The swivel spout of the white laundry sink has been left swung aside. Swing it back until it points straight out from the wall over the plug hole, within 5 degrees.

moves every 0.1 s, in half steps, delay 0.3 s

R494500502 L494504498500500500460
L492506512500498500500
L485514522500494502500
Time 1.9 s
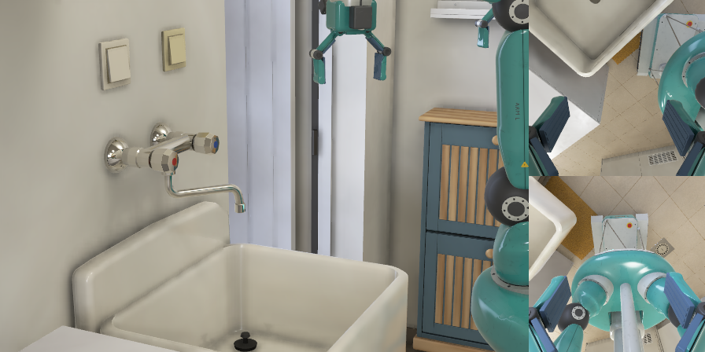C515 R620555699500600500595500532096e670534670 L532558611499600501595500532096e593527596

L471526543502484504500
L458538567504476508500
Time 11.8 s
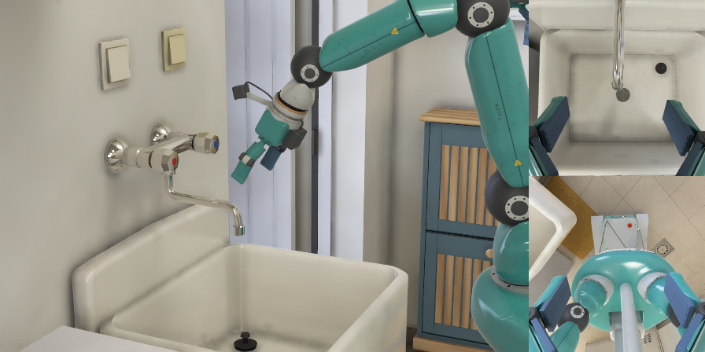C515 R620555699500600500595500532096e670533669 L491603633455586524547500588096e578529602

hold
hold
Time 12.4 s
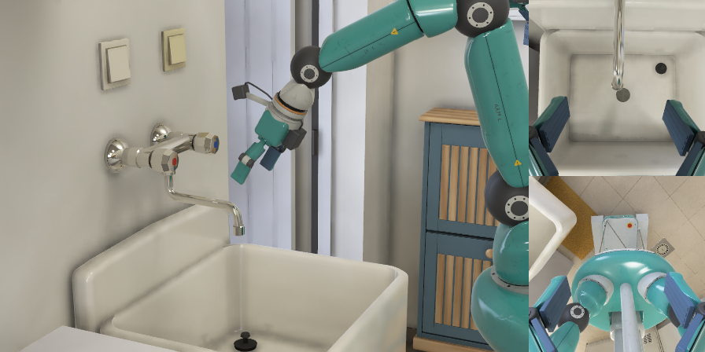C515 R620555699500600500595500532096e670533669 L491603633455586524547500588096e577529602

hold
hold
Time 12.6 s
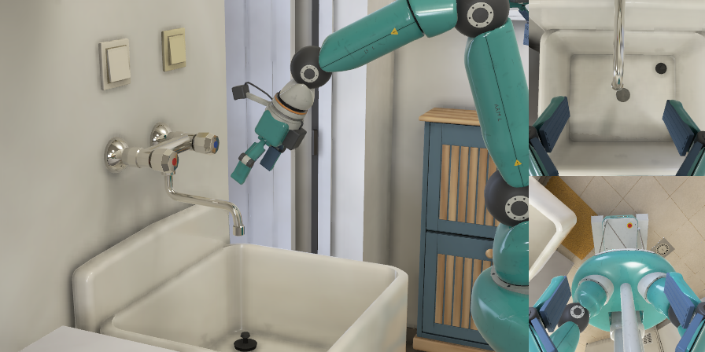C515 R620555699500600500595500532096e670533669 L491603633455586524547500588096e577529602

done
